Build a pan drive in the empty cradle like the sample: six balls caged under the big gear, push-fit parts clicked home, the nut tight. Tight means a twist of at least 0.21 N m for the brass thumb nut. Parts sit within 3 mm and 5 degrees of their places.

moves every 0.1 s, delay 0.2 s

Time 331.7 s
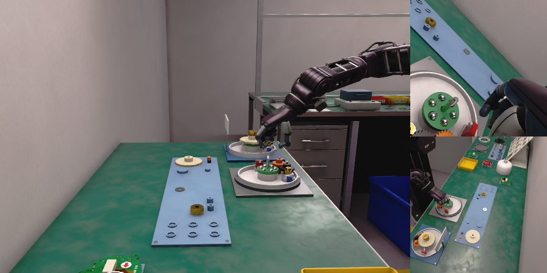C514 R544564463496600502400496496020t514517591i514562592m505537562r492534555l482533550e628510494

R451502522500514499500
R451503522500515499500
R451504523500515500500
R451505523501515500500
R451507523501515500500
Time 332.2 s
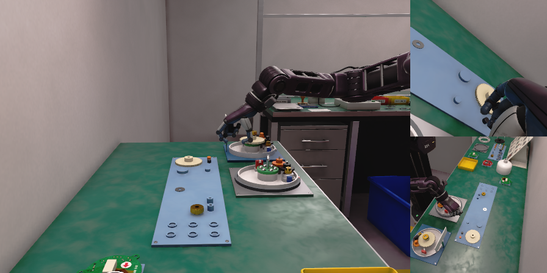C514 R520565475499600500402499520023t513515591i514564592m505537562r492534555l482533550e608528489

R453509522500514500500
R456511520500514500500
R462514518501512500500
R474515512501510500500
R486514507501507501500
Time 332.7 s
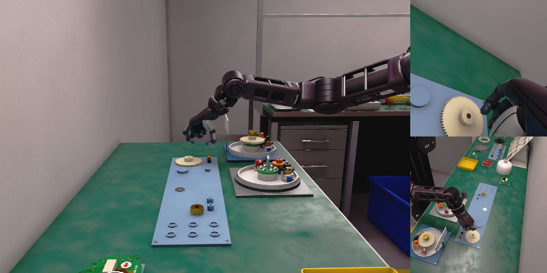C514 R496569487500600499410501543023t513515591i514564592m505537562r492534555l482533550e584532476

R495508503
R499503501
hold
R501499499501500500500
R501499499
